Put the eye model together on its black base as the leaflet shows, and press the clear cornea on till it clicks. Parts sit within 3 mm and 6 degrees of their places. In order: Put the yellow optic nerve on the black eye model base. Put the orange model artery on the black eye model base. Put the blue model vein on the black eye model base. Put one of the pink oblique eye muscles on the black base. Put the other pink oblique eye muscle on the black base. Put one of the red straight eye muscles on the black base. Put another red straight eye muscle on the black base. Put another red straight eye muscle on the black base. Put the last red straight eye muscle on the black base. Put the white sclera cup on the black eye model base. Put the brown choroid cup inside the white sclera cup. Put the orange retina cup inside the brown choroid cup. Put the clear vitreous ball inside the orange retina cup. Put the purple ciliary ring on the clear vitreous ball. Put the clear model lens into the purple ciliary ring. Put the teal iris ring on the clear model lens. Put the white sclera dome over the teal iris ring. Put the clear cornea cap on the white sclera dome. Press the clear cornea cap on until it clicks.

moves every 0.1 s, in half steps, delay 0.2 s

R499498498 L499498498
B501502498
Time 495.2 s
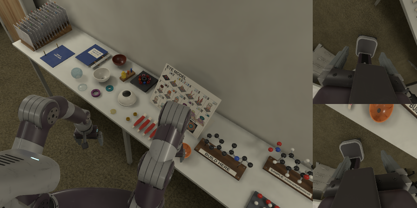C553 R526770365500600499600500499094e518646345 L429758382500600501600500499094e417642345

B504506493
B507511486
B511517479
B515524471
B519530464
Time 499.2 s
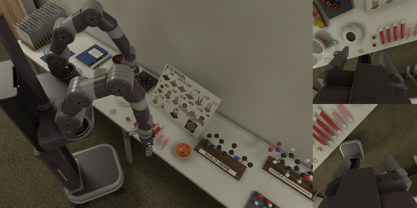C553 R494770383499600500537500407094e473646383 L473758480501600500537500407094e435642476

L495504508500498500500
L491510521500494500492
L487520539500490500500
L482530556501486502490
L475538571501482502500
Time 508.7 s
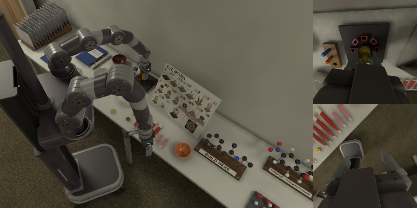C553 R493770383499600500537500407094e473646383 L490805539500600500561500421044e449697513

L498478501
L497458499
L496444500500500500497
L488440502
L474446510500500500496
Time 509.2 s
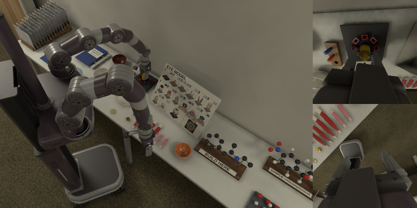C553 R493770383499600500537500407094e473646383 L490799539500600500561500421044e449690513

L451468518500502500500
L431490527498504501494
L414512534498504501500
L406522539500504500497
L407526536501504502500
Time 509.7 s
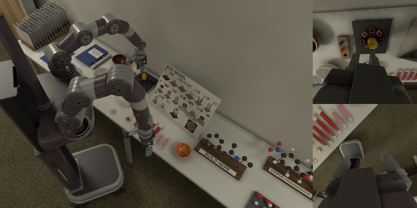C553 R493770383499600500537500407094e473646383 L479791544501600500560499420031e442680518

L422522531501504502500
L442516521
L464510513
L483504506
L494500500
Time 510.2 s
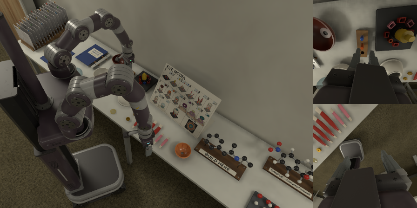C553 R493770383499600500537500407094e473646383 L460797552500600500558500418028e434680526

hold
hold
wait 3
L500504500500502500500
L500512500
L502526499
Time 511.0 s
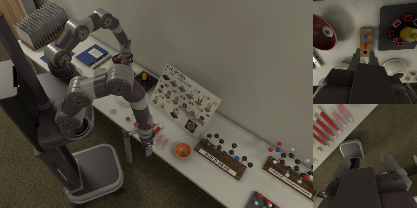C553 R493770383499600500537500407094e473646383 L459798553500600500558500418028e434681526

L502538499
L499540498
L499534498
L499522498
L497512499500502500480
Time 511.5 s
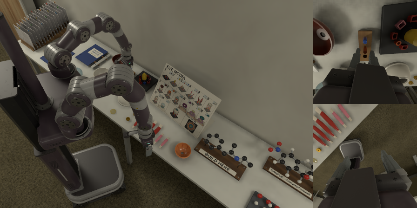C553 R493770383499600500537500407094e473646383 L459806553499600500557500418028e435689527

hold
L497500499
L499500498499500498496
hold
hold
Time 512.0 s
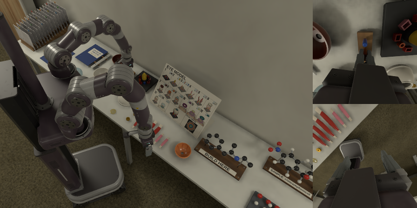C553 R493770383499600500537500407094e473646383 L459809553500600500556500417011e435691528

L497494499500498500504
L497488499
L500476500
L499464498
L500452496500502500500
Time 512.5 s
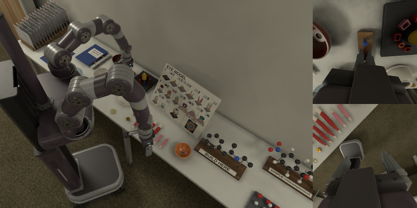C553 R493770383499600500537500407094e473646383 L459807553500600500557500418010e435689528

L508444493500504500500
L524442483500510500500
L540448470500518500500
L559454459500526500500
L571466450500532500500
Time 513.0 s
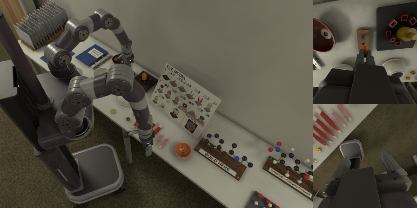C553 R493770383499600500537500407094e473646383 L463795550501600500553500415010e436677523

L567486452500530500500
L557508458500526500500
L536530472498518501500
L519542487499508498500
L507538495
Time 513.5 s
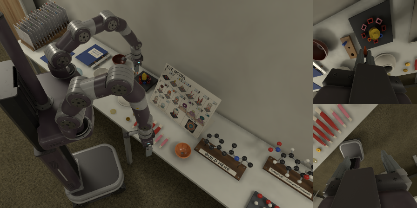C553 R493770383499600500537500407094e473646383 L479791538499600501530501404010e445679514

L499526498
L498512501
L497504499500500500500
hold
hold
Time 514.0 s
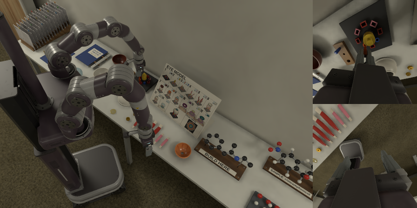C553 R493770383499600500537500407094e472646383 L481799537500600500528500404010e446685514

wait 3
L498502501
L499506503
L501510502
L501510502
L500510500
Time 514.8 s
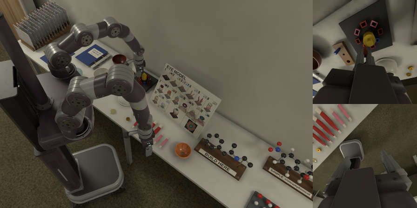C553 R493770383499600500537500407094e473646383 L481800538500600500528500404010e446686515

L497510499
L497508499
hold
L498502501
hold
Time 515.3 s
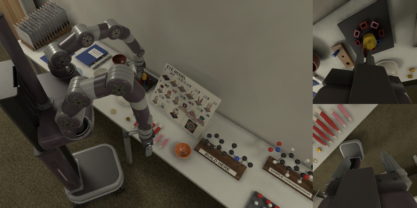C553 R493770383499600500537500407094e473646383 L481802538500600500528500404010e446689515

hold
hold
L499502498
L499506498
L497510499
L498510501500500500510
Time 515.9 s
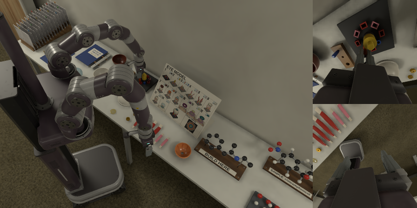C553 R493770383499600500537500407094e473646383 L481803538500600500528500404010e447690515

hold
hold
hold
L497496499
L497490499
L497480499
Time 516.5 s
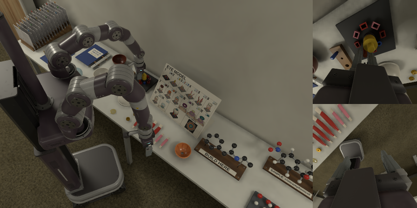C553 R493770383499600500537500407094e473646383 L481805538500600500528500404020e447691515

L498464501
L497452503500496500500
L489452510500484500500
L480462520500470500504
L470480534500452500500
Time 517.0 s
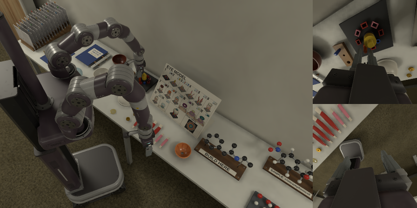C553 R493770383499600500537500407094e473646383 L481797538500600500530500405020e445683515

L461498544500438500500
L457508550500430500500
L455512551500428500503
L458512548501434502500
L464512541501442502500
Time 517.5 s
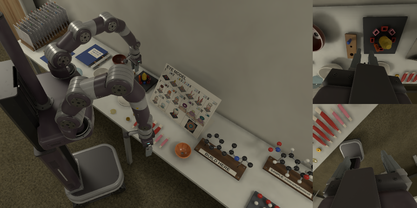C553 R493770383499600500537500407094e473646383 L472795549500600500573500432027e439682523

L474506529502460499500
L483504517502474499500
L492500507
L496498501
L499498498500500500500
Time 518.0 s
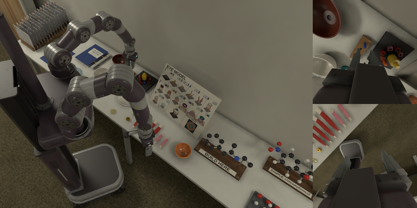C553 R493770383499600500537500407094e473646383 L465798558500600500594500466027e435685527

L499498498
hold
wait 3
L499504498
L500512500
L500526500
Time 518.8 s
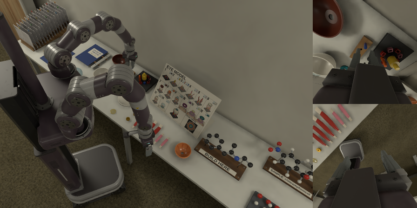C553 R493770383499600500537500407094e473646383 L465798558500600500594500466027e435685527

L500536500
L499540498
L499534498
L499524498
L499512498500502500480
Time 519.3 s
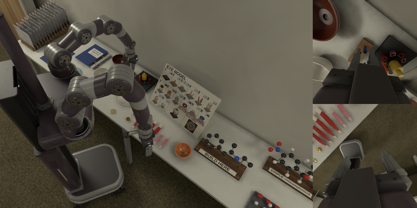C553 R493770383499600500537500407094e473646383 L465806558500600500594500466027e436694528

hold
L497500499
L497500499
hold
L497500499500500500496
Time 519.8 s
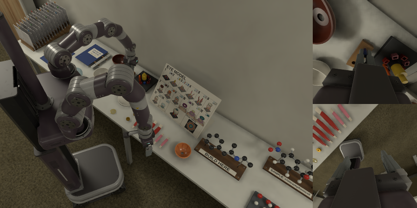C553 R493770383499600500537500407094e473646383 L466809558500600500594500465011e436696528

L497500499500500500504
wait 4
R502506506500498500496 L497494499
R507516514500494500484 L497488499
R516532526499488498500 L500476500
R524546536501482497483 L501464497
R532558548502476499500 L505454492500498500500
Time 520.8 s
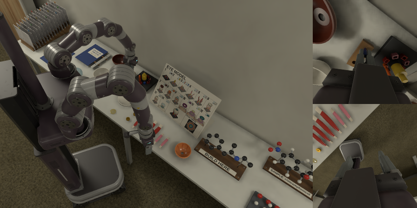C553 R495773385499600500539500408078e475649386 L465807558500600500594500465010e436694528

R535566555500474500483 L511448483500494500500
R537570559499472498500 L525446469500490500500
R537572561501472497489 L538446454500488500500
R539574560502472499500 L552446438500484500500
R538570556502472499497 L561448428500480500500
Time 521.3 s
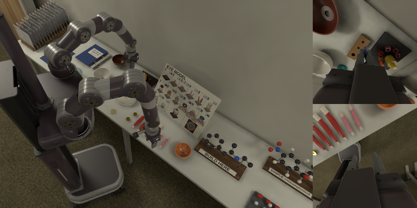C553 R504790399499600499559500419033e485667397 L470795553500600500595500470010e438681523

R534564551501474497500 L566456425498478501500
R529554545501478497500 L562472426498480501500
R519538534501486497500 L556502437500482500500
R512522521501492497500 L542530452500486500500
R505510509502496499500 L527550469499492498500
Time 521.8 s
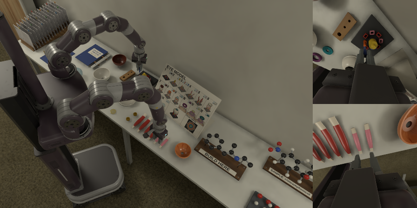C553 R513807412499600499575500434030e490684406 L485785535500600500599500487010e447676510

L513556483499496498500
L504548492
R498498501 L499530498
L497514499
hold
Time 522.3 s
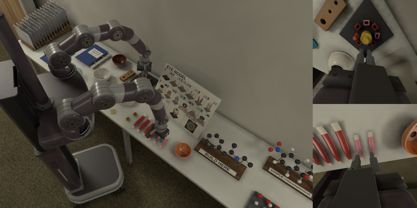C553 R514809414499600500577500436030e490686406 L491797529499600500600501493010e451687508

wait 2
L498498501
R497498499
R497496499 L496498501
hold
R497498499
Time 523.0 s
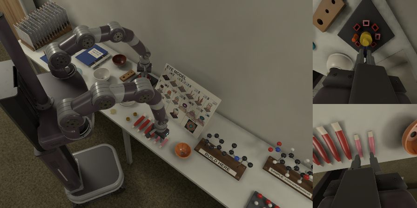C553 R514809414500600500577500436030e490686406 L491799529500600500600500492010e451688508

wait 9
R497502503500498500500 L501500497
R495508510 L500504496
R494518517 L501510497
R495526521499498498500 L501512497
R495530517 L502510499
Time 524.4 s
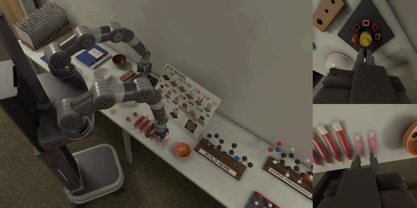C553 R513810416499600500577500436030e490688408 L491799529500600500600500492010e451689508

R496530512 L499510498
R495524504 L497508499
R498512501502500499482
R499504498 L499502498
R499502498
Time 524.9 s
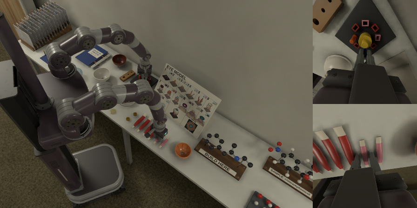C553 R513818419500600499578500437030e489695410 L491802529500600500600500492010e451692508

hold
hold
R499502498500500500493
R499502498500500500504
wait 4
L499502496
L499508496
L499510496
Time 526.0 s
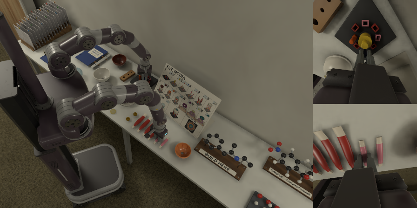C553 R513818419500600500578500437016e490695410 L491803529500600500600500492010e451692508

L499510498499500498510
hold
L499500498
hold
hold
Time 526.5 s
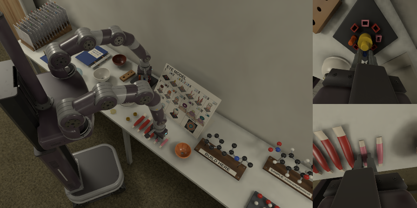C553 R513818419500600500578500437016e490695410 L491805529500600500600500492020e451694508

R499496496 L499490498
R499488498 L499478498
R498474501 L497460497500498500500
R492460503500496500500 L492446490501496502503
R481446513500488500500 L487432477500494500500
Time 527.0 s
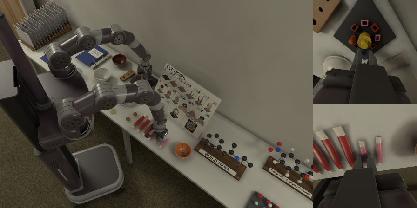C553 R513816419500600500578500437016e489692410 L491801529500600500600500493020e451690508

R472436527498478501500 L482428458498490501503
R459430545499464503500 L475430437496482500500
R449432557501452502500 L469436422492478496504
R439432567503446501500 L466438408486474492500
R435432573504442500500 L464438402481474488503
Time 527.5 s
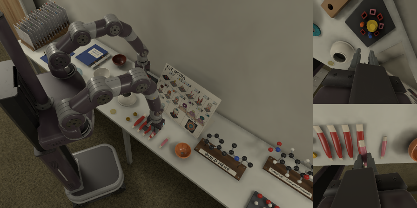C553 R505800428500600500591500459016e483676417 L486784517502600498600498505030e447670501

R434432575513442501500 L464438402476474487500
R433432578525442504500 L466438402472474489500e462434473
R434432580537444508500 L467438399467474491500e466440476
R437432579547446511500e472482487 L468440403466476493503e461452476
R440436575551450511500 L469446411467480497500
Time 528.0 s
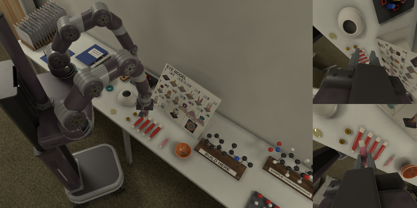C553 R488782448496599515600503509016e469661422 L477768492515597479595492530033e438651492

R448440568548456508500 L474450422470482500500
R459454551537466508500 L480462441477488502500
R473470531524478506500 L486476462484492502500
R487484516514488503500 L492488479
R496494506
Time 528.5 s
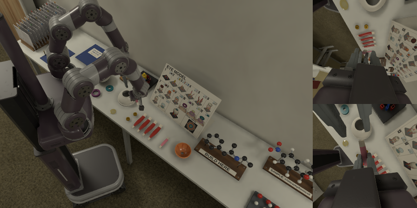C553 R476770463479588543590500543016e463657418 L471757474520590461590499544036e430643487

L499498496
hold
hold
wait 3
L501502497
L505506496499498498500
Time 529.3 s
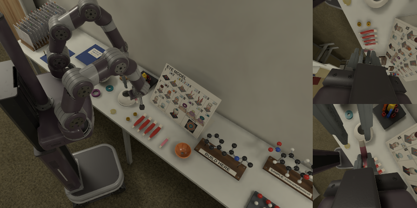C553 R476769463478587545590500545016e463657418 L471756473519589460590500544036e429643487

L510514492
L514522491501498497500
L514528486
L510530486
L504522488
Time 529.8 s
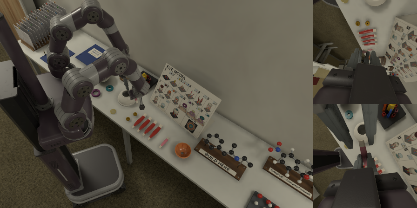C553 R476769463478587545590500545016e463657418 L474761471521589460589499545036e433647486

L502512493500498500474
L499504496
L499502498
hold
hold
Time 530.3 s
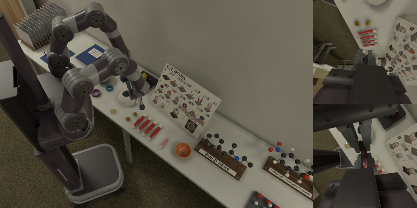C553 R476769463478587545590500545016e463657418 L475765470521589460589500546015e435650486

L499500498500500500494
hold
hold
R497498499500500500524
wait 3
R499492496 L498500501
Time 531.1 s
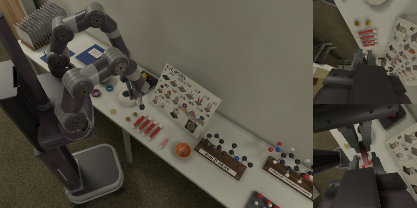C553 R476769463478587544590500545040e463657418 L475765470521589460589500546015e435650486

R501482491 L497502503
R508470482500502500500 L494508507501502497500
R516460468498504501500 L494516513
R526468454494510500500 L500524523506510493500
R539488445487520499500 L510526539512522487500
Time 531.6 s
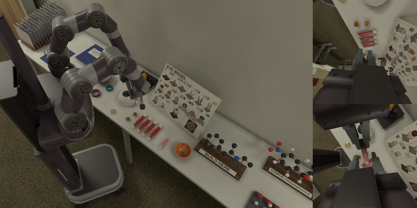C553 R478764460479587544590500543040e462653414 L475767471521589460589499545015e436652487

R550518439480528499496 L523526556518534480500
R556546432474538499500 L534522570527546475500
R559566429471544498500 L540522581533556473500
R561574428469546497500 L544520586536560472500
R560576427469546497496 L544520586537562474500
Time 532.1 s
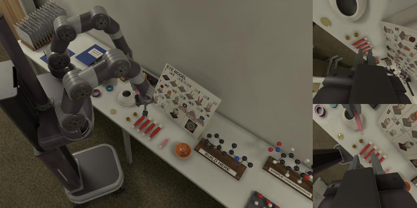C553 R491770444490594533599505516036e468654410 L482774487525592469597476510015e438659494

R560574427470546498500 L545518588539564477500
R562574424471546498500 L546518590540566481500
R560574425471548498500 L546518590539566485500
R558574427476548498500 L546518590538566488500
R557574430483548500500 L546520590539568490500
